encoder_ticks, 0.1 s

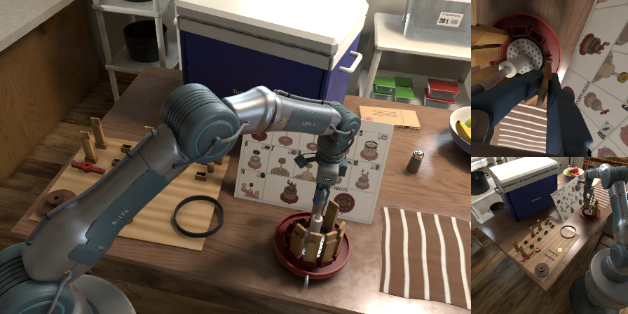R joints 53 51 66 0 63 46, 445 -559 910, 0 0 -100, 99 -17 0, 13. Torso joints 143. Base. Camera -298 -365 1706, 74 4 -67, 7 -100 2
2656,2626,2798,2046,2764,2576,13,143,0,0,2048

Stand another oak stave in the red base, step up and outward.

2655,2632,2802,2046,2756,2574,0,143,0,0,2048
